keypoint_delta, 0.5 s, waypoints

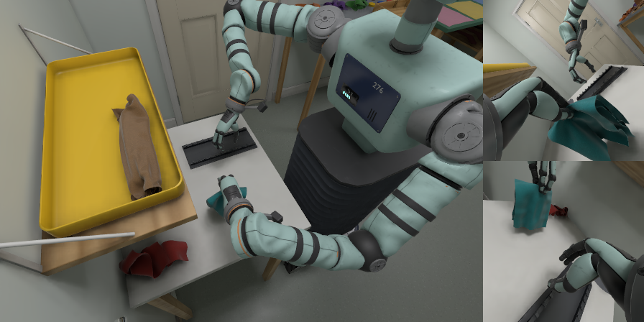R -25 607 518, 11 98 -13, -78 0 -63, 40, tips 13 13 104, 17 65 106, 3 66 105. L -24 564 324, -20 87 45, 36 50 -79, 1, tips 10 -30 106, 14 -42 105, 3 -44 107. Base. Camera 709, 2 80 59, 100 -3 0

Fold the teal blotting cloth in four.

R501500496504500501497500495t500500501i500500500m500500501 L506514489493492514497496506t504477492i503514494m501509496 B500500500
